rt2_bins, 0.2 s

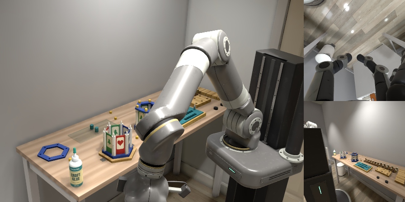R 653 285 194, 20 4 -98, 40 91 11, 13, tips 0 -19 176, 30 124 157, 0 17 178, -30 124 157. Base. Camera 897 773 788, -45 -80 -40, -88 47 4

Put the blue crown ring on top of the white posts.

0 128 127 128 128 128 128 234 128 128 128 128 128 128 128 128 128 128 128 128 128 128 104
